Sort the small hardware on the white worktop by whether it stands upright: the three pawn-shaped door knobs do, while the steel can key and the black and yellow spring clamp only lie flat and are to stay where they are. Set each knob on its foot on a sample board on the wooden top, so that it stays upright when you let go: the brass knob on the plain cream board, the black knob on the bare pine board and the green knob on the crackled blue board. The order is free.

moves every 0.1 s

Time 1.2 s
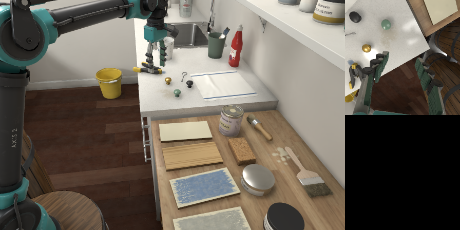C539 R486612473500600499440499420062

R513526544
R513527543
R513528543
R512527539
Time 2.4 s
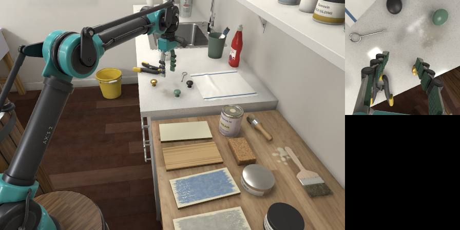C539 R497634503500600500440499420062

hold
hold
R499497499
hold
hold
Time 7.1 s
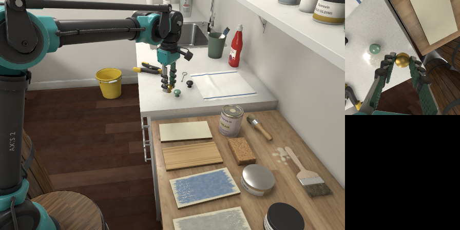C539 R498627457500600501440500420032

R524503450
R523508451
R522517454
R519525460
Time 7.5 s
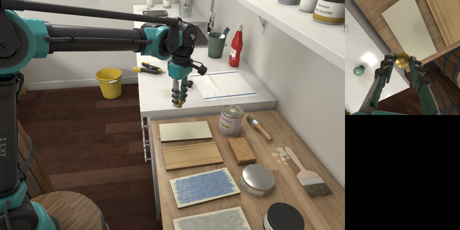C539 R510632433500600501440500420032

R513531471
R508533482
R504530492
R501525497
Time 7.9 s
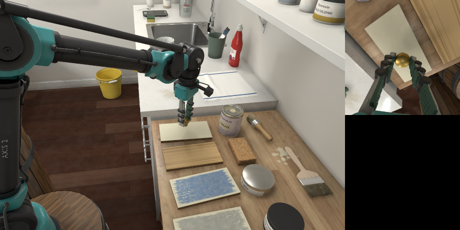C539 R514646424500600500440500420032

R499518499
R499511500
R499504500
hold
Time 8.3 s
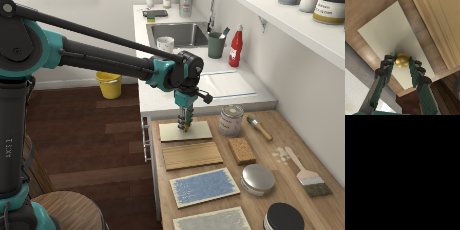C539 R514652424500600500440500420032

hold
R499498500
hold
hold
hold
R499499499500500500530
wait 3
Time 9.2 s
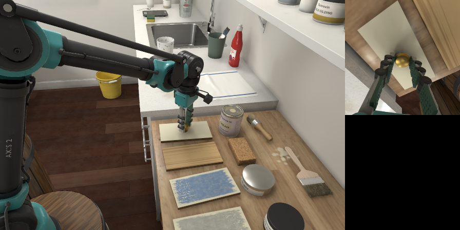C539 R514652424500600500440500420035

hold
hold
hold
hold
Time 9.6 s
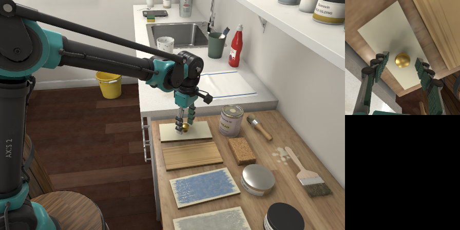C539 R514652424500600500440500420062

R499495500
R499486500
R499475501
R499464504
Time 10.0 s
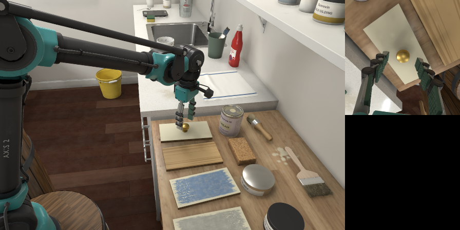C539 R514644424500600500440500420062

R500459512500498499500
R502460527500496499500
R503468540499495498500
R504480549499494498500
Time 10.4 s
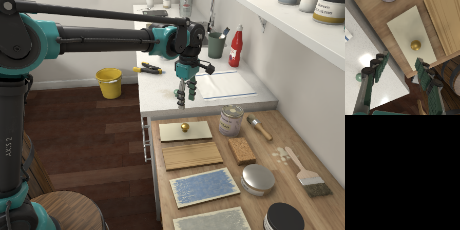C539 R515629438502600498445500417062

R504490553499494498500
R504496555500494498500
R504499555500494498500
R504501554500494498500
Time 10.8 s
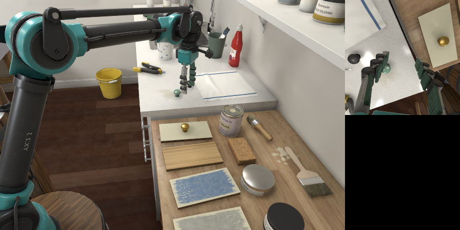C539 R518628461504600497453499412062

R504503555500493498500
R504505554500493497500
R504507552500494497500
R503508547500494498500
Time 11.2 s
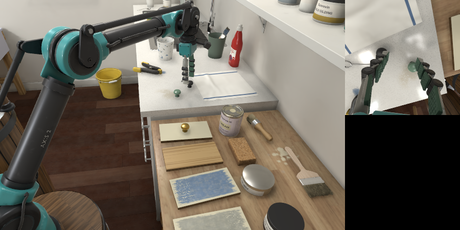C539 R520631484507600496461499408062

R503508540500495498500
R502506530500496498500
R501504519501497499500
R500501508
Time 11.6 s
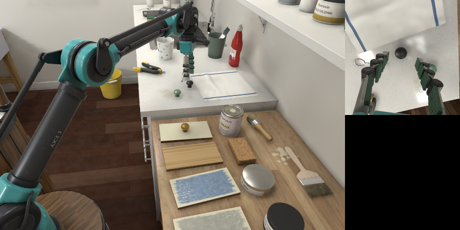C539 R522634496509600496466500406062

R499499502
hold
hold
R500505499
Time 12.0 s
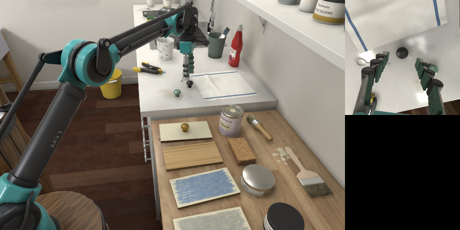C539 R521634496509600497466500406062

R501513499
R501518499
R501518499
R501515499
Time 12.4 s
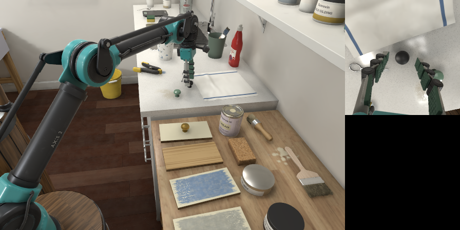C539 R522642496509600497466500406062

R500510499
R499505499
hold
hold
R499498499500500500462
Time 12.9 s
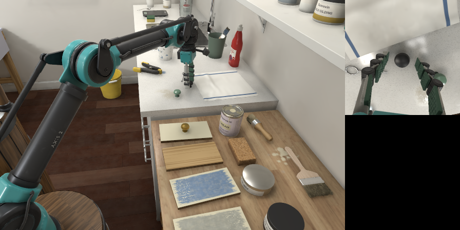C539 R522645496509600497466500406062

hold
hold
hold
hold
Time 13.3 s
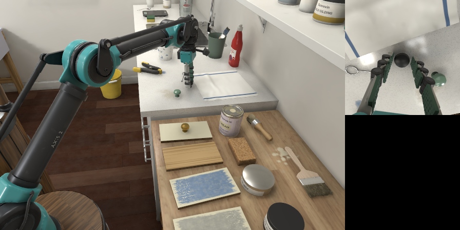C539 R522645496509600497466500406035

hold
hold
hold
R500496500
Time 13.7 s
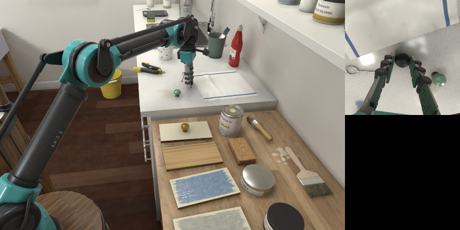C539 R522645496509600497466500406032

R500487500
R499477498
R498472492
R499474487
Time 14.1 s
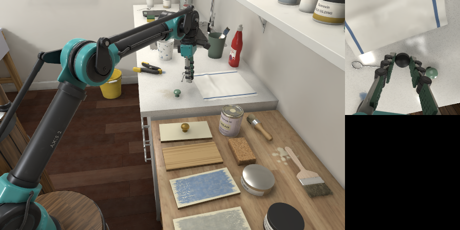C539 R522635494509600497466500406032

R499484490
R499493496
R499498499
hold
R499498497
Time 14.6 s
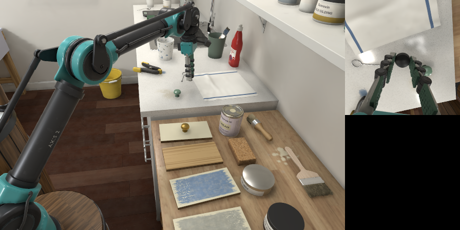C539 R522633492509600497466500406032

R499495488
R499492477
R498488464
R498487454
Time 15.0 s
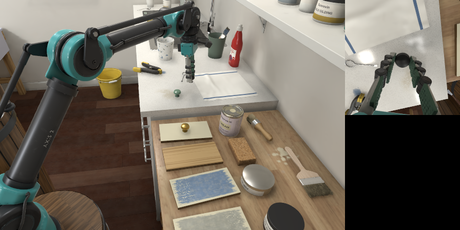C539 R522631483509600497466500406032

R498488448
R498490446
R497493445
R497496445
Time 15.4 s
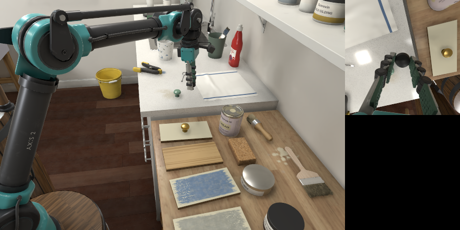C539 R521627460509600498467501406032

R497498445
R497498445
R498498445
R498499444
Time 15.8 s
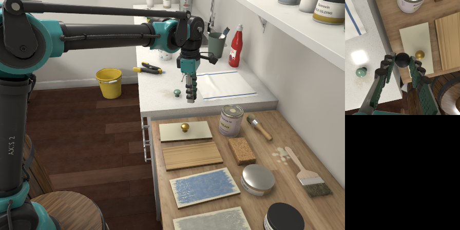C539 R520627436509600498467501406032

R498500444
R497500445
R497503446
R497508447
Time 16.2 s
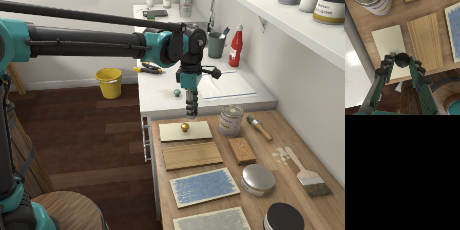C539 R519628412509600498466501406032

R498517451
R498526458
R498531470
R498533482
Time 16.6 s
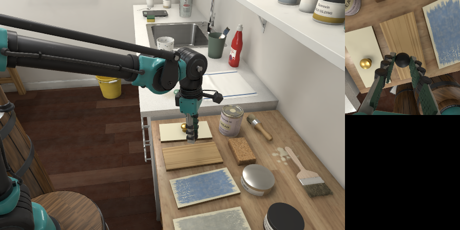C539 R518639394509600498467501406032

R499530491
R500524497
R499516500
R499510500
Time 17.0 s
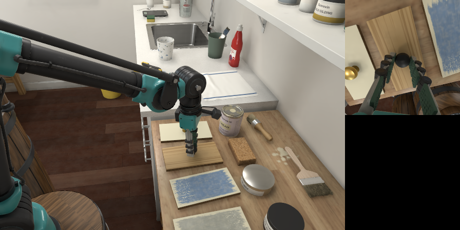C539 R518650392509600497466500406032

R499505500
hold
hold
R499499500
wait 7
R499499499500500500530
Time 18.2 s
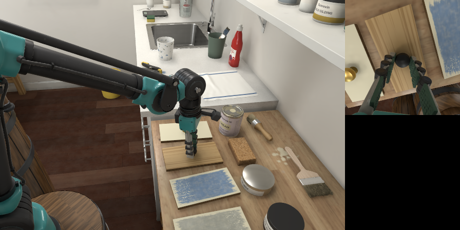C539 R518652392509600497466500406032

hold
hold
hold
R499498500
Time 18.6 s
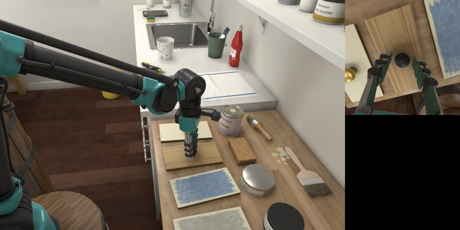C539 R518652392509600497466500406055

hold
R499496500
R499489500
R498479501
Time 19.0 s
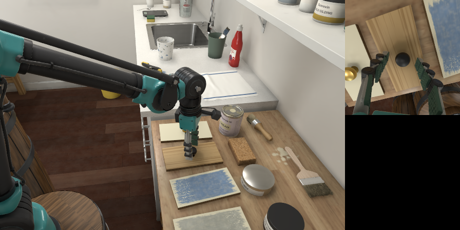C539 R518650392509600497466500406062

R497466504
R496459510
R494460523
R493466536500500501500
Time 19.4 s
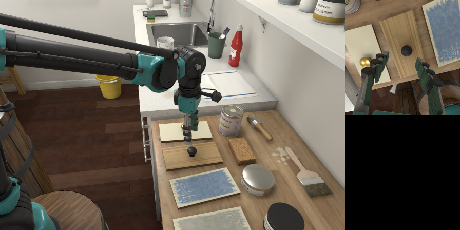C539 R517634397509600497466500406062

R492477546501500501500
R492487552501500501500
R492494555501500502500
R492498555
